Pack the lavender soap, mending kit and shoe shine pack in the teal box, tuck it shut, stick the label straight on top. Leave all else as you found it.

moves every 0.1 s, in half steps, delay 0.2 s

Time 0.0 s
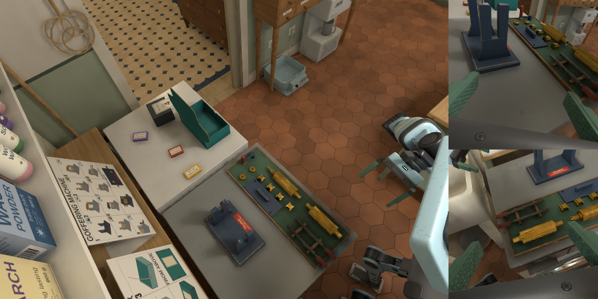C558 R600712332429559463453498588110e655732408 L521744254488537592599506510110e579749152

hold
R500494500 L500494500
R502480500e502480498 L500478500e498492504
R502462500e506464498 L500462500e498480506
R500450500500500502500e506454498 L500450500500500502500e498466504
R500450500e502452496 L502450500e498462502
R500456500e504458496 L500456500e498464502
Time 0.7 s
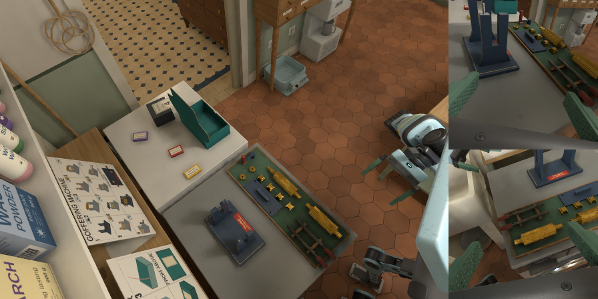C558 R600706332428559463453498588110e655727407 L521737254488537592599506510110e578747153

R500460498e506458496 L500458500e500464502
R498466500e510462498 L500464500e502464502
R498478502e514476497 L498480500500500498500e504474502
R498494502500500498500 L498498500
hold
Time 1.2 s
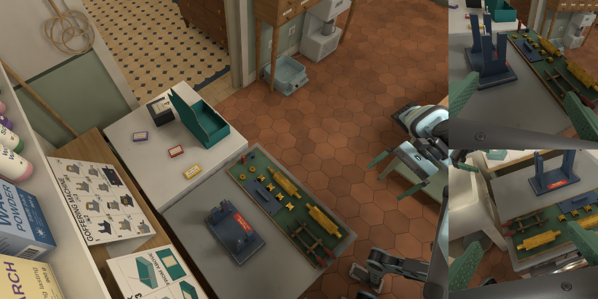C558 R600694332428559463453498588110e656715406 L521726254488537592599506510110e578737153

R500502500
hold
hold
hold
L498500500500500502500
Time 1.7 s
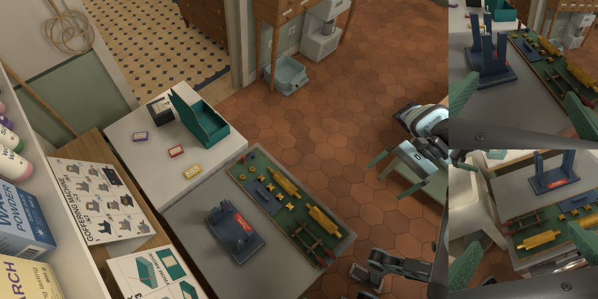C558 R600694332429559463453498588110e657714406 L521726254488537592599506510110e578736153

L494500502498500506500
L490502504499500512500
L486504507499500518500
L482506509497500522500
L476506509497500528500
L472506511495500534500
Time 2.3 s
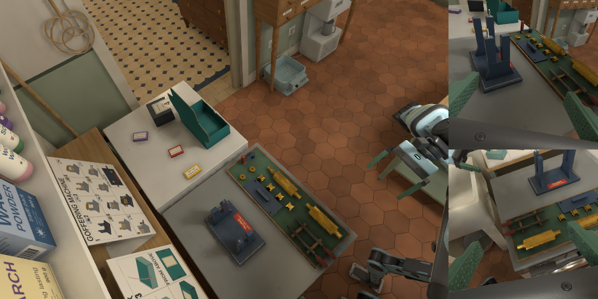C558 R600694332429559463453498588110e657714406 L519727255485536592598514510110e578736154

L471506513494500540500
L469504515492500546500
L467504517490500550500
L467502519488502555500
L467498521487502561500
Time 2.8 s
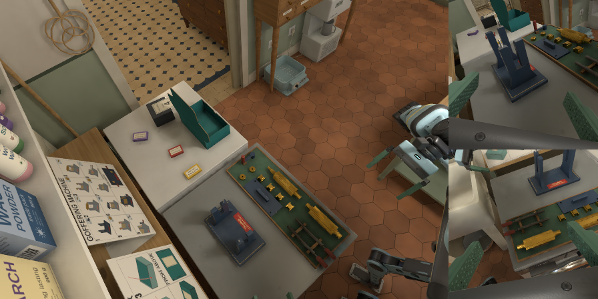C558 R600694332429559463453498588110e657714406 L511728258474534590587548508110e575737156

L467496523485502565500
L469494525483504569500e487504515
L471490527481504573500e485500513
L475484531479504579500e485502515
L484482535478504581500e483504517
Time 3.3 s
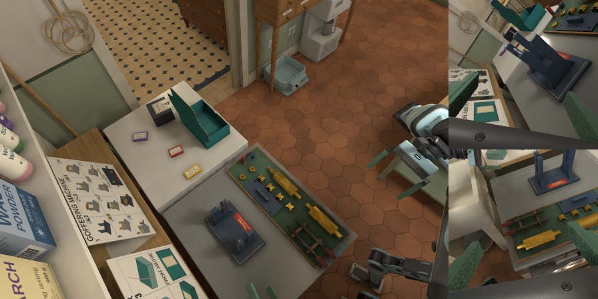C558 R600694332429559463453498588110e657714406 L502728264459525588545589496110e572739160

L490476536476506585500e483500517
L496474540474506589500e481500519
L500462540474504597500e479496519
L506450538474502603500e479490517
L511434534475500611500e477482515
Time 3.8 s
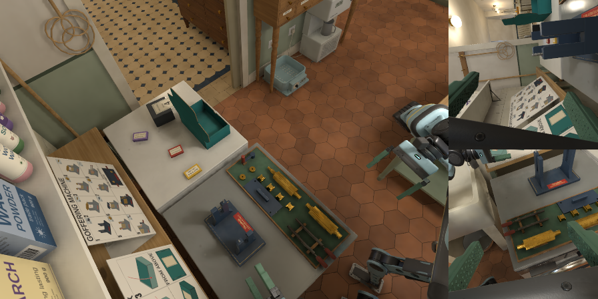C558 R600694332429559463453498588110e658714406 L498722274451506587467591475110e567739165

L521426533475498617500
L535426532475496621500
L547430530475498623500
L559444529477498623500
L567458527479500621500
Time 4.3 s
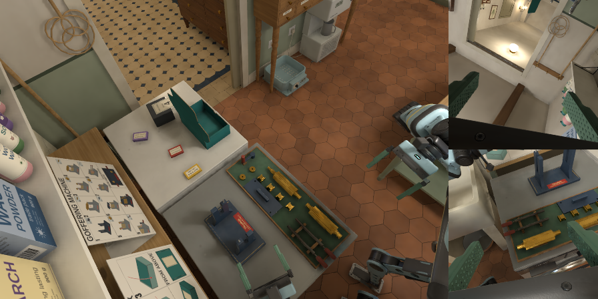C558 R600694332429559463453498588110e657714406 L503705284462476589408506462110e560735169

L573474527481502619500e484468507
L573490523483502619500e486466505
L573508519487506617500e488470505
L571522513487510611500e488470507
L562534507489512607500e490470504
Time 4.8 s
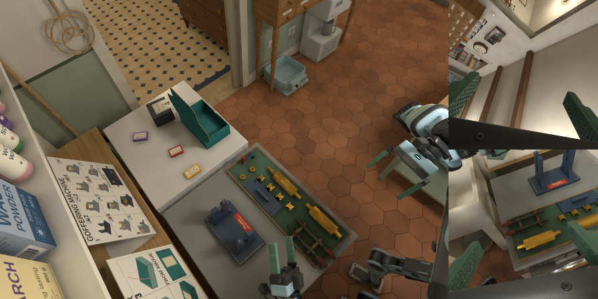C558 R600694332429559463453498588110e657714406 L522695292499468595462413470110e556726171

L554544502488514601500e492472502
L546552496488516595500e494472502
L538558490490520589500e496474500
L527560485490522583500e496474500
L517560479489522577500e496478502
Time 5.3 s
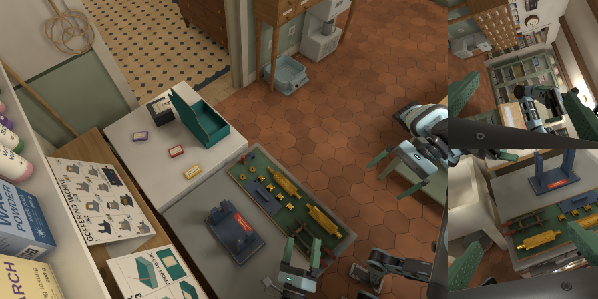C558 R600694332429559463453498588110e657714406 L538705293532495594552417478110e553718172

L509556476489522569500e498478500
L503554474489522561500e500480498
L499550474488522553500e500484498
L495544474488522547500e500486498
L493538474490520540500e498488502
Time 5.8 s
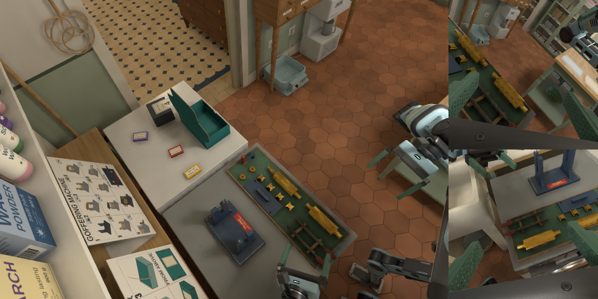C558 R600694332429559463453498588110e657714406 L542721287544531585588467467110e553712172

L493532476491516532500e500488500
L493526478491512526500e500490500
L493520484493510520500e500492500
L495514488495508512500
L498508494498504506500
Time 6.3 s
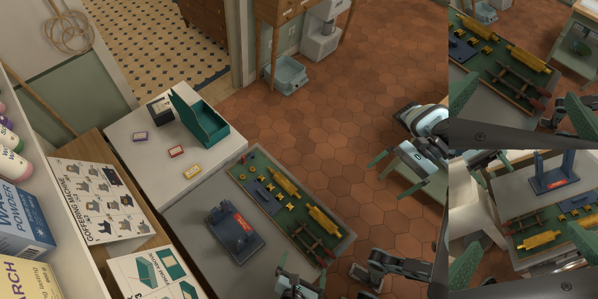C558 R600694332429559463453498588110e657714406 L541731280542553574588495453110e553709171

L498504498498502502500
hold
L500498500500500500500
hold
hold
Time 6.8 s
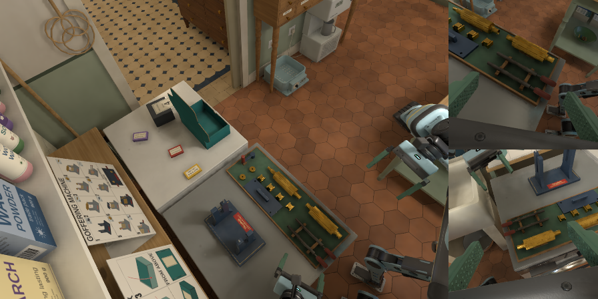C558 R600694332429559463453498588110e658714406 L540734278542558570586500449110e553708172

B500498502
B499495506
B497490511
B496486515
B496482519
